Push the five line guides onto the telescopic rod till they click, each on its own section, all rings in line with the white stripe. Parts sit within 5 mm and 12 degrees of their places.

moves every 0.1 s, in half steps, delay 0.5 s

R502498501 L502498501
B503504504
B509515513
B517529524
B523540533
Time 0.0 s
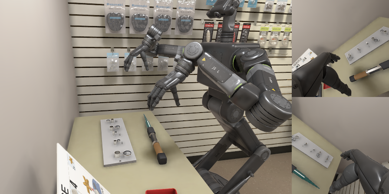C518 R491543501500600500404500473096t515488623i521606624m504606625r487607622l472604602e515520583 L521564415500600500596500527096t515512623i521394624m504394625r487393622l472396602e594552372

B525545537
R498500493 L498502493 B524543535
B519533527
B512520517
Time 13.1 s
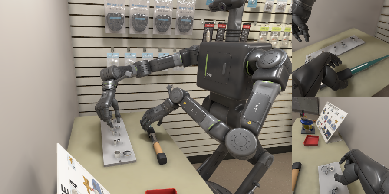C518 R471586419533593485459500409021t515521624i515572625m506544575r490540566l478540560e498546518 L512607457494592539599500516058t515490624i521417626m504416625r488416622l472414609e585587382

R504496500 L503496497
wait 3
L501512498t500499500r500504500l501504500
L501528498t500494500i500503500m500502500r500506500l501506500
L501538498t500498500i500502500r500502500l500501500
L501536498t500495500i500505500m500505500r500505500l500503500
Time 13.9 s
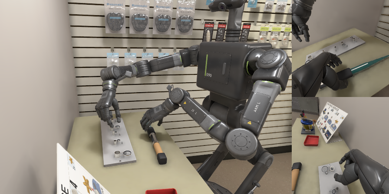C518 R471586419533593485459500409021t515521624i515572625m506544575r490540566l478540560e498546518 L512606457494592539599500516058t515490624i521417626m504416625r488416622l472414609e585587382

L501530498t500496500i500505500m500505500r500505500l500503500
L503524499i500505500m500505500l500503500
Lt500496500i500505500m500505500r500505500l500503500
L502502501t500496500i500506500m500505500r500505500l500503500
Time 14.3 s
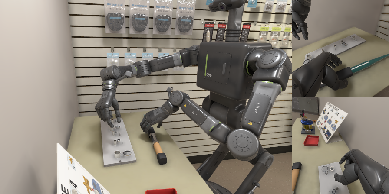C518 R471586419533593485459500409021t515521624i515572625m506544575r490540566l478540560e498546518 L512610456494592538599500516054t515487624i521418626m504417625r488420622l473419610e586588382

Lt500496500i500506500m500505500r500505500l500503500
Lt500496500i500506500m500505500r500505500l500503500
Lt500496500i500506500m500505500r500505500l500504500
Lt500496500i500506500m500505500r500505500
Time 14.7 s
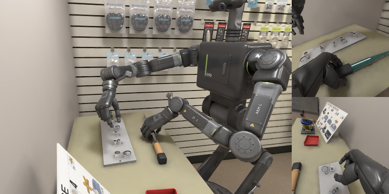C518 R471586419533593485459500409021t515521624i515572625m506544575r490540566l478540560e498546518 L511617456494592539599500516045t515483624i521423626m504423625r488425622l473421610e589590382

Lt500499500i500506500m500505500r500505500l500504500
Lt500500499i500501500m500505500r500501500l500504500
Lm500506500r500499500l500504500
Lt500493499i500505499m500501499r500501500l500507500
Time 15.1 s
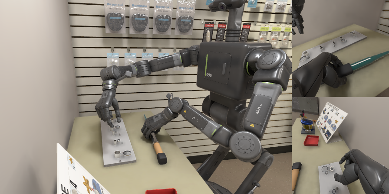C518 R471586419533593485459500409021t515521624i515572625m506544575r490540566l478540560e498546518 L511617456494592539599500516034t515478624i521430626m504429625r488431622l473425610e589590382

Lt501485498i500509498m500502499r500502499l500508500
Lt501478496i500512497m500503498r500503499
L503496499t502477494i499512496m500505498r500503499
L502488494506500502500i499514496m500507498l500502500
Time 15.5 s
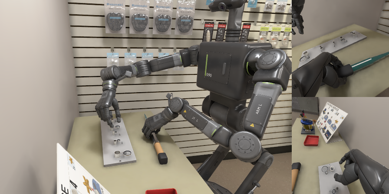C518 R471586419533593485459500409021t515521624i515572625m506544575r490540566l478540560e498546518 L511617456494592539599500516031t515480624i521434626m504434626r488434622l472430610e589590382

L504476491512500503500t501478494
L504458484522500505500
L505440478530500506500e524484458
L507430473535500505500
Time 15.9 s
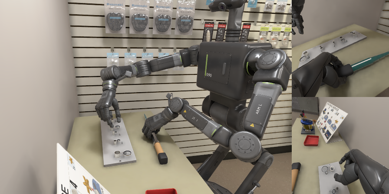C518 R471586419533593485459500409021t515521624i515572625m506544575r490540566l478540560e498546518 L511617456494592539599500516028t515478625i521435626m504434626r487435622l472438610e589590382

L508428471538500507500
L508430469539502505500
R503498499 L508434464539502505500
R504504495 L507438457538500507500
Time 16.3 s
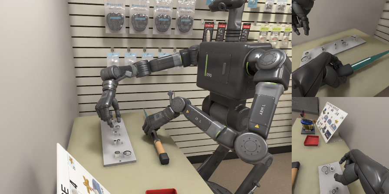C518 R471586419533593485459500409021t515521624i515572625m506544575r490540566l478540560e498546518 L512610454492587549599500516028t516477624i521435626m504435626r487435621l472439610e592589379

R505514489 L509442452538500507500
R509532478 L510442448538500507500
R512546466e505514465 L510444448539500505500
R511556463 L509440445539498505500
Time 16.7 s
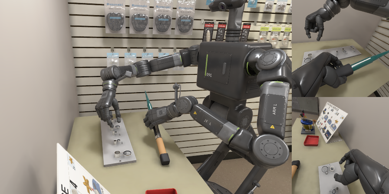C518 R471586418533593485459500409021t515521624i515572625m506544575r490540566l478540560e498546518 L513595449489570571599500515028t516477624i521435626m504435626r487435621l472439610e599585369

R509558467 L505434446538498507500
R509558478 L499428448538496507500
R505550487 L493428454538494507500
R502538496 L486436460538492507500
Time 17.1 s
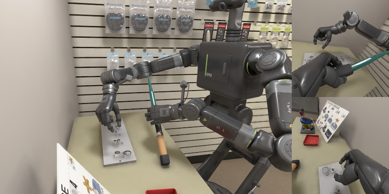C518 R472591415533593485459500409022t515521624i515572625m506544575r490540566l478540560e499547516 L514582439486547587599500516028t516477625i521435626m504435626r487435621l472439610e608580360

R502522501 L480446464536490508500t499478494l501502499
R500510504 L475458471536486508500
L473470476535484510500
L473484482534482512500
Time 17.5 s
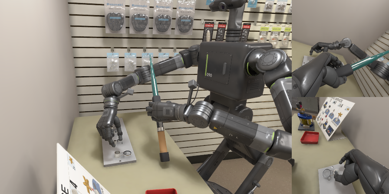C518 R474603408533593485459500409021t515521624i515572625m506544575r490540566l478540560e501552508 L514567427482520596598500518028t516477624i521435626m504435626r487435621l472439610e616574353

L474498485532480511500
L478518491529482509500
L480532496526482511500m501506497l500501500
L487536499519486508500
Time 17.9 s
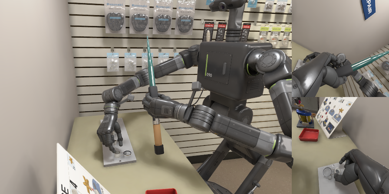C518 R474608408533593485459500409021t515521624i515572625m506544575r490540566l478540560e503555507 L509556420473493596596500527028t515477625i521435626m504435626r487435621l472439609e618578357

L493530501511492505500
L497516501
hold
hold
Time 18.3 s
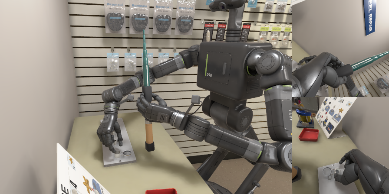C518 R474608408533593485459500409021t515521624i515572625m506544575r490540566l478540560e503555507 L503557416462470588592500539028t515477625i521435626m504435626r487435621l473439609e618592372

hold
hold
L501498503
R502498501
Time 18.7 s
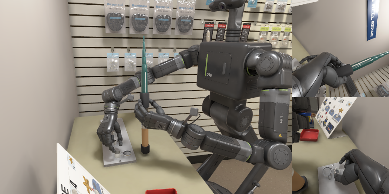C518 R474608408533593485459500409021t515521624i515572625m506544575r490540566l478540560e503555507 L502562416459463583590500544028t515477625i521435626m504435625r487435621l472439609e618601389

E500503
E501511
E501517
hold
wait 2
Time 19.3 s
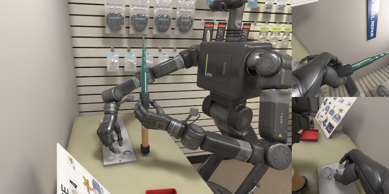C518 R474608408533593485459500409021t515521624i515572625m506544575r490540566l478540560e503555507 L501562416459463583590500544028t515477625i521435626m504435625r487435621l472439609e618601389

hold
hold
hold
hold
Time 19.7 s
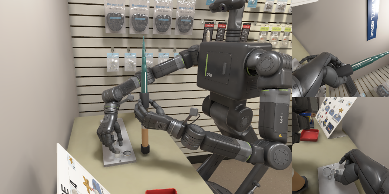C518 R474608408533593485459500409021t515521624i515572625m506544575r490540566l478540560e503555507 L501562416459463583590500544028t515477625i521435626m504435625r487435621l472439609e618601389

R501506503
R501514503
R501522503
R501522503t500503500i500498500
R501522503t500505500i500495500
R500518500t500505500
R502510501t500505500i500495500
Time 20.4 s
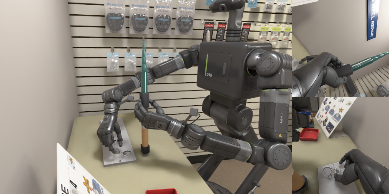C518 R474609408533593485459500409021t515521624i515572625m506544575r490540566l478540560e503556507 L501562416459463583590500544028t515477625i521435626m504435625r487435621l472439609e618601389

Rt500504500i500495500
Rt500504500i500495500
Rt500504500i500495500
Rt500502499i500498499
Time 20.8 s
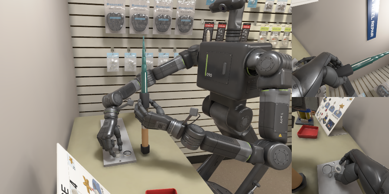C518 R474614409533593485459500409017t515525624i515570625m506544575r490540566l478540560e504558506 L501562416459463583590500544028t515477625i521435626m504435625r487435621l472439609e618601389

Rt500506498i501494498m500500498r500500499l501500499
Rt501510497i502490497m500500497r500500497l501500497
Rt501511497i502489497
Rm500500497r500500497
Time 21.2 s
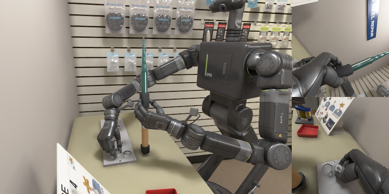C518 R474615408533593485459500409011t515529625i515565626m506544575r490540566l478540560e505559505 L501562416459463583590500544028t515477625i521435626m504435625r487435621l472439609e618601389

Rt501511497m500500497r500500497l500500498
Rm500500497l500500498
Ri501490497m500500497r500500497l501500498
Rm500500497r500500497l501501498
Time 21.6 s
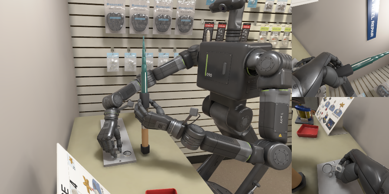C518 R474615409533593485459500409009t515530624i516564625m506544572r490540564l479540558e505559505 L501562416459463583590500544028t515477625i521435626m504435625r487435621l472439609e618601389

hold
Rm500500497r500501497l500500498
R499498502m500500497l500500498
hold
Rm500501498r499501499l500501498
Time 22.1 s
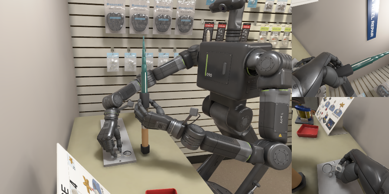C518 R474615409533593485459500409009t515530624i516564625m506544569r490540561l479540555e505559505 L501562416459463583590500544028t515477625i521435626m504435625r487435621l472439609e618601389

hold
hold
R502486501m500500499r500502499 L502500501502500501500
R502470501 L502506501503500503500
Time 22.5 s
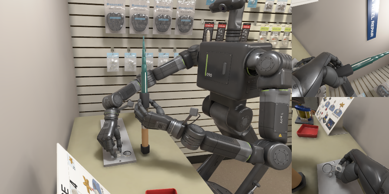C518 R474615409533593485459500409009t515530624i515564625m506544565r491541558l479540553e505559505 L501562416459463583590500544028t515477625i521435626m504435625r487435621l472439609e618601389

R494448498500504500500 L501510503
R489430491500508500500e483460499 L501512503503500503500
R478414480500512500500 L501510503
R472406473500516500500 L501508503
R470400473500520500500 L502502501
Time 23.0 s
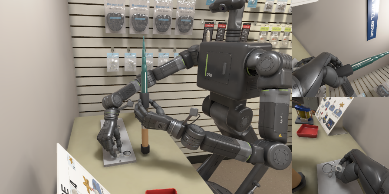C518 R474614409533593485459500409009t515530624i515564625m506545563r490542557l478541551e504559505 L501562415459462583590500544028t515477625i521435626m504435625r487435621l472439609e618601389

R472398473500522500500
R475398477500524500500
R479394478500526500500e492438482
R485394483500526500500e494434489 Li499515495m500505498r501502500
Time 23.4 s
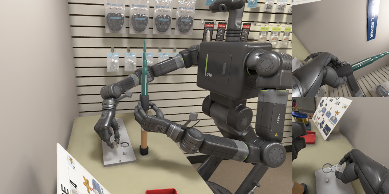C518 R471601406532593483454500411009t515530624i515564625m507545562r490543556l478541551e501551505 L501565416460460582590501544028t515477625i521435626m504435625r487435621l472439609e618603395

R490390487499526502500e495432491
R499390491499526502500e499436497
R508392497500526500500e501436498
R514392502500528500500
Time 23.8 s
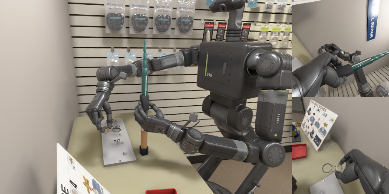C518 R464580400529593479440500420009t515530624i515564625m507545562r490543556l478541551e499540501 L501565416460459582590501544028t515477625i521435626m505435625r487435621l472439609e618603396

R524392505498528499500
R532394511498528499500
R538396518500528500500
R546404525501528498500e510434513
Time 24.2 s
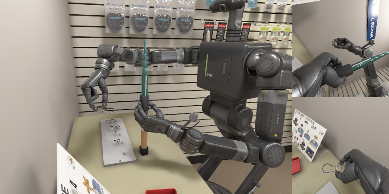C518 R462558397524593473426500433009t515530624i515564625m507545562r490543556l478541551e498526499 L501565416460459582590501544028t515478625i521435626m504435625r488435622l472439609e618603396

R553408528501528498500
R560412533500528500500
R565416535500526500500
R570422540498524499500
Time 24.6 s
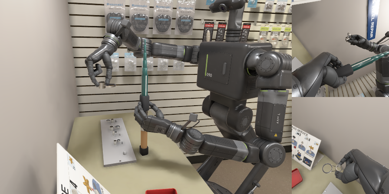C518 R466535398518593468414499449009t515530624i515564625m507545562r490543556l478541551e499513499 L501565416460459582590501544028t515478625i521435626m504435625r488435622l472439609e618603396

R574428541499524497500
R577432544501524498500e524442514
R577440544501522498500
R567458538501518498500
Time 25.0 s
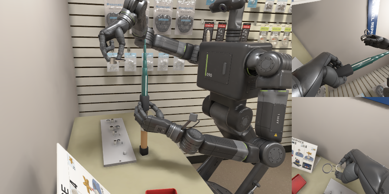C518 R476516403511593465405500468009t515530624i515564625m507545562r490543556l478541551e501500502 L501565416460459582590501544028t515478625i521435626m504435625r488435622l472439609e618603396

R551476529501512498500
R527496518503506499500
R510506508
R502508501
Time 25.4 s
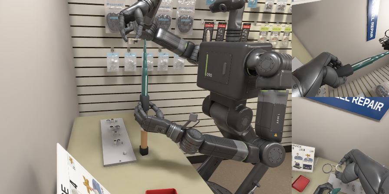C518 R491501412505593462401500486009t515530624i515564625m507545562r490543556l478541551e505488505 L501565416460459582590501544028t515478625i521435626m504435625r488435622l472439609e618603396

hold
hold
hold
R501498503
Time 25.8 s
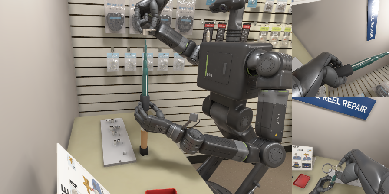C518 R502495418501593463400500496009t515530624i515564625m507545562r490543556l478541551e508483507 L502565416460460582590501544028t515478625i521435626m504435625r488435622l472439609e618603395

hold
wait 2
R497504501496500500500t502521493i503480493m500500502r500500501l500500501
R497512501t504535485i506467484
R497522501t505542478i508460477m500500501
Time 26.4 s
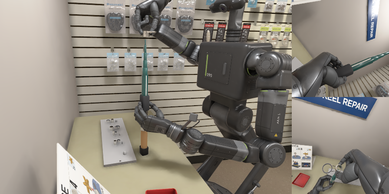C518 R502496418502593463400500496009t515530624i515564625m507545562r490543556l478541551e508483507 L502565416460460582590501544028t515478625i521435626m504435625r488435622l472439609e618603395

R499530502498500499500
R500540500i508459476m500500499r500500499l500500499
R500548500e488520508
R499552502e490518509
R501554503
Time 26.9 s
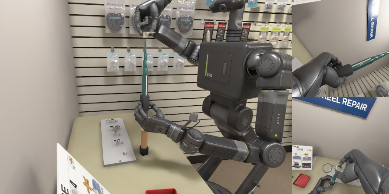C518 R502497418502592461400500496008t516531624i515563625m507545564r490543557l478541551e507484508 L502565416460460582590501544028t515478625i521435626m504435625r488435622l472439609e618603395

R502554501
R502552501
R502552501
R499548502
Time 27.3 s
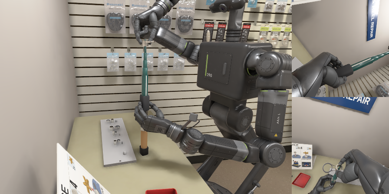C518 R501506418502592460400500496007t515533623i516564625m507545563r490543556l478541551e504488509 L502565416460460582590501544028t515478625i521435626m504435625r488435622l472439609e618603395

R499540502
R502530501
R502524501
R500520500
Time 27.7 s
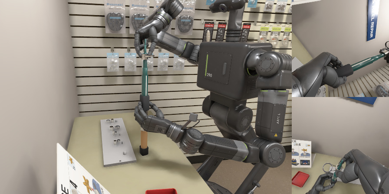C518 R502517418502592460400500496006t515533623i516564625m507545563r490543556l478541551e502494511 L502565416460460582590501544028t515478625i521435626m504435625r488435622l472439609e618603395

R499512502
hold
hold
hold
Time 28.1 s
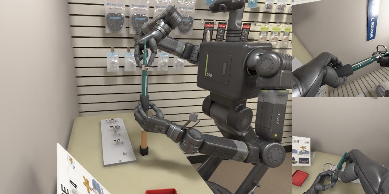C518 R502526418502592460400500496006t515533623i516564625m507545563r490543556l478541551e500498511 L501565416460460582590501544028t515478625i521435626m504434625r488435622l472439609e618603395

hold
R500500500500498500500
R500504500500496500500
R502508501500496500500
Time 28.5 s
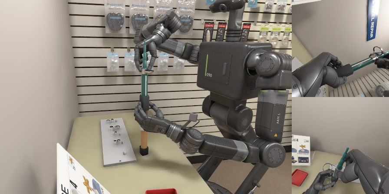C518 R501529418502592460400500496007t515533623i516564625m507545563r490543556l478541551e500500511 L501565416460460582590501544028t515477625i521435626m504434625r488435622l472439609e618603395

R501510503
R500510500
R500510500 Lt499478494i500515495r500503499l499501500
R500510500
hold
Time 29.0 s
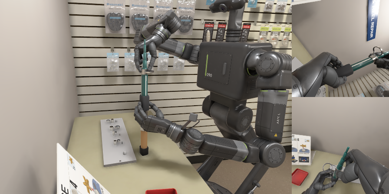C518 R501530418503592461400500494007t515533623i516564625m507545563r490543556l478541551e499501512 L501565416460460582590501544028t515477625i521435626m504434625r488435622l472439609e618603395

hold
hold
hold
R500512500
R500514500
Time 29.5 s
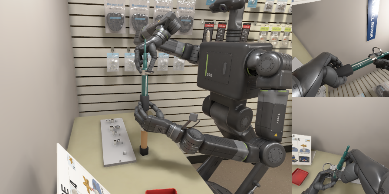C518 R502531418502592460400500494007t516533623i516564625m507545563r490543556l478541551e499501512 L502565416460460582590501544028t515477625i521435626m504434625r488435622l472439609e618603395

R500518500
R499518497 Lm500505499l501500500
R499518497
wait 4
R498512499e502498496
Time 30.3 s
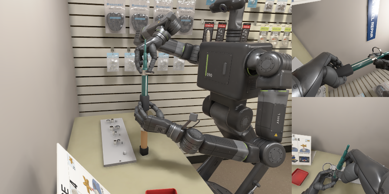C518 R502531418502591460400499494007t516533623i516564625m507545563r490543556l478541551e499502512 L502565416460460582590501544028t515477624i521435626m504434626r488435622l472439610e618603395

R498506499t504531486i506467484e503492499
R498504499t501511497i501488497e501498498
R498502499t500499500i500501500e502498496
R501502498e501498498
R502502501t500500499i501502500e502498496
R500500504t500499499i500502500e498502504
R499496513t500494500i500506500m500500502r500499501l500499501
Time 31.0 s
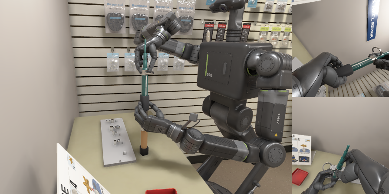C518 R502531418502592460400500494007t516532624i515563625m507545563r490543556l478541551e499501512 L502565416460460582590501544028t515477625i521435626m504434626r488435622l473438610e618603395

R497492529t499490500i499509500m500499506r500498504l501498503 Lm500505498l499502500
R496492542500498500500t499494501i499504500r500499504l501498505
R489506547502490501500t499498500i499500500m500500506r500499507l501499503
R479524546502480501500i500497500m500500506l500501504
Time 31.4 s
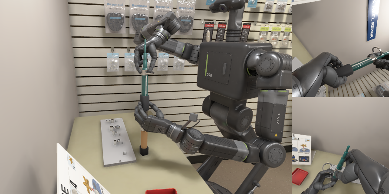C518 R502531418503592460400500494011t516530624i516566625m507545563r490543556l478541551e499500512 L502565416460460582590501544028t515477625i521435626m504434626r488435622l473439610e618603395

R468546541501470503500t500502500r500499505l500501503 Ll500500499
R461560536501464503500m500500502r500500502l500500503
R460568535503460503500m500500501r500500502l500500502
R460566535503460503500e509548577
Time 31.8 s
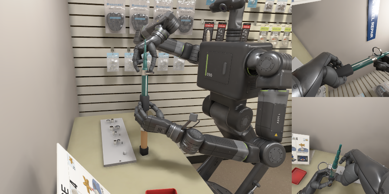C518 R501530423503592461400500493022t515522624i515573625m507544568r490541559l478539554e499501517 L502565416460460582590501544028t515478625i521435626m504435626r488435622l472439610e618603396

R460564533501460503500l500500501
R460564533501460503500
R460566533503460503500
R460568533503460503500l501499501
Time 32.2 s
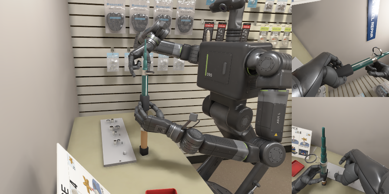C518 R495539432509592463403499474019t515523624i515571625m507544573r490540565l478540558e498510532 L502565416460460582590501544028t515478625i521435626m504435626r488435622l472439609e618603396

R461566532503462503500
R460566533503462503500
R463566532501460503500
R460566533501460503500
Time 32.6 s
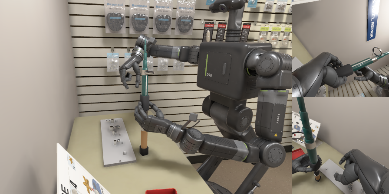C518 R487553440518593468416498447018t515523624i515571625m507543574r490541566l478540559e500521547 L502565416460460582590501544028t515478625i521435626m504435626r488435622l472439609e618603395

R461566532503460503500
R461566532502458505500
R463568532502458505500
R463566532503460503500e493530469
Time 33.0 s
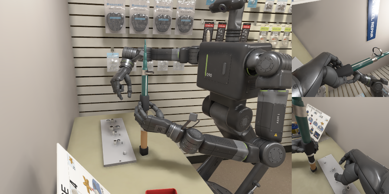C518 R477570448525594477437498423018t515523624i515571625m507543574r490540566l479539560e503530553 L501565416460460582590501544028t515478625i521435626m504435626r488435622l472439609e618603395

R461566532505460504500e491526459
R461566532502460505500e490528451
R470564526501466503500
R478562521501474503500 Lt498478494l501500500
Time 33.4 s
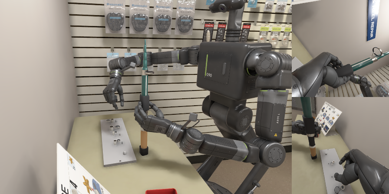C518 R470582455528595485458498409018t515523624i515571625m507543574r490540566l479539560e503536552 L501565416460460582590501544028t515478625i521435626m504435626r488435622l472439609e618603395

R488550513503484503500
R496532505
R500514500
hold
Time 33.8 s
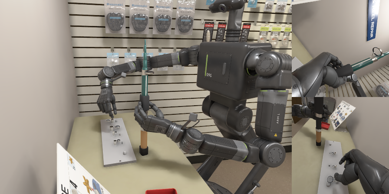C518 R462597462529596495486499401018t515523624i515571625m507543574r490540566l479539560e501543544 L501565416460460582590501544028t515478625i521435626m504435626r488435622l472439609e618603395

hold
hold
hold
hold
